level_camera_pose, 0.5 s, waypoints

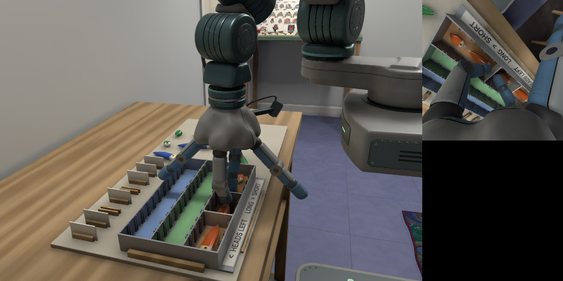R 19 326 535, 0 100 0, -31 0 -95, 12, tips 0 -16 158, 124 0 139, 0 15 158, -124 0 139. Base. Camera 370, -1 39 92, 100 4 0
R505582384500600500469500405012t500500500i500500500m500500500r500500500 B500500500

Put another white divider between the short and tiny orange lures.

R496573393501600500469500405012
